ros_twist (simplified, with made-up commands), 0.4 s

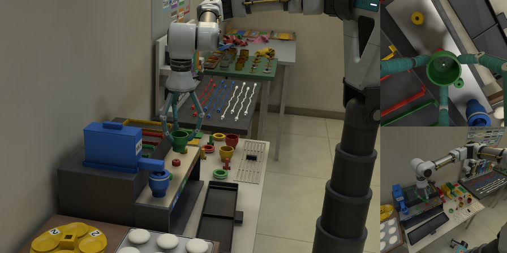R 547 -75 237, 0 0 -100, -8 100 0, 47, tips 0 -30 198, 26 16 199, -26 15 199. Base. Camera 765 1079 742, -20 -91 -37, -98 20 3

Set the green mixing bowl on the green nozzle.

twist: {linear: {x: 0.078, y: 0.139, z: -0.060}, angular: {x: -0.01, y: 0.02, z: 0.02}}
gripper: {position: 0.033}
thumb: {thumb_x: 0.000, thumb_y: 0.000, thumb_z: 0.000}
index: {index_x: -0.002, index_y: -0.002, index_z: 0.000}
middle: {middle_x: 0.000, middle_y: 0.000, middle_z: 0.000}
cmd_vel: {linear: {x: 0.000, y: 0.000}, angular: {z: 0.000}}
